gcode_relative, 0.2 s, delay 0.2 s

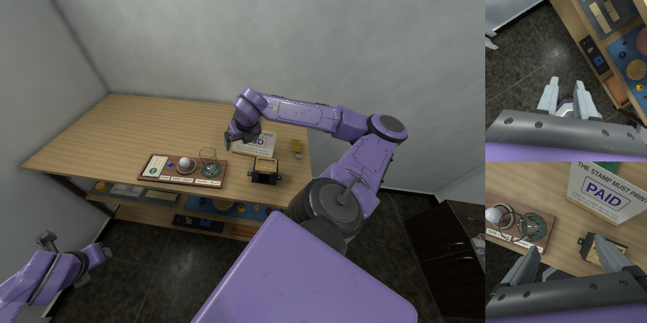R 398 -415 200, 29 -15 -94, -48 -88 -1, 93. L 484 119 92, 40 -9 -91, -23 -97 0, 28. Base. Head -51 50. Camera 98 -60 654, 40 -49 -77, -78 -63 0

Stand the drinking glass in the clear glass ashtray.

T1 G91 G1 X-1.2 Y-1.6 Z0.3 A0.1 B0.4 C-0.4 S93.1
